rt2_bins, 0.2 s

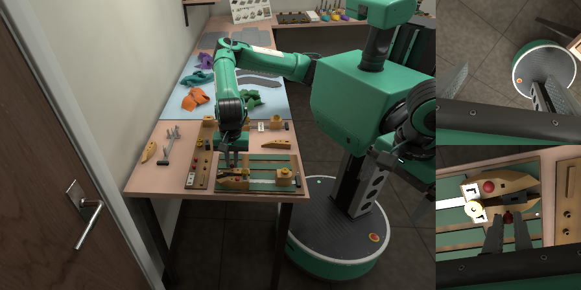R 586 15 896, 0 0 -100, 89 -46 0, 14. L 399 400 1058, 0 0 -100, 0 -100 0, 110. Base. Camera 828 599 1492, -25 -74 -63, -93 37 -7

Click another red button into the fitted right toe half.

0 128 128 127 128 128 128 255 128 128 128 128 128 128 0 128 128 128
